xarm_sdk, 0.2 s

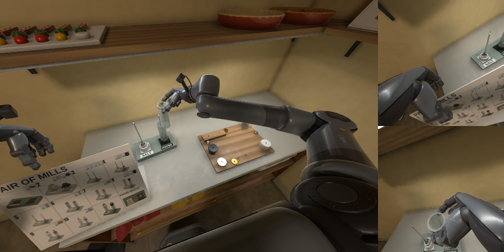R 579 -42 334, 2 76 -65, 98 -13 -12, 26, tips 16 15 124, 26 71 125, 6 45 63, -13 42 57. L 433 355 337, -34 -8 -94, -90 -26 35, 59, tips 17 -9 124, 27 -85 125, 6 -85 125, -16 -85 121. Base. Head -16 47. Camera 127 -23 679, 66 -19 -73, -28 -96 0
right.set_servo_cartesian([579.1, -41.6, 333.6, -169.8, -48.8, 74.8])
right.set_gripper_position(233)
right.move_thumb(16.4, 15.3, 123.6)
right.move_index(25.7, 71.2, 125.1)
right.move_middle(5.6, 44.8, 63.3)
right.move_ring(-13.5, 41.9, 56.8)
left.set_servo_cartesian([433.4, 355.4, 337.0, 159.7, 0.7, -74.1])
left.set_gripper_position(526)
left.move_thumb(16.6, -8.8, 123.9)
left.move_index(27.0, -84.5, 124.8)
left.move_middle(5.6, -84.9, 124.7)
left.move_ring(-16.0, -85.0, 120.7)
base.move(0.0, 0.0, 0.0)
head.move(-16.0, 47.0)

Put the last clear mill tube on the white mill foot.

right.set_servo_cartesian([586.1, 8.9, 351.6, -169.7, -49.3, 69.4])
right.set_gripper_position(98)
right.move_thumb(17.9, 27.6, 122.2)
right.move_index(24.8, 60.1, 122.9)
right.move_middle(5.6, 44.9, 63.2)
right.move_ring(-13.2, 41.2, 57.5)
left.set_servo_cartesian([433.5, 355.9, 336.7, 159.6, 0.6, -74.1])
left.set_gripper_position(530)
left.move_thumb(16.7, -8.5, 123.8)
left.move_index(27.1, -84.7, 124.8)
left.move_middle(5.6, -85.1, 124.7)
left.move_ring(-16.1, -85.2, 120.7)
base.move(0.1, 0.0, 0.0)
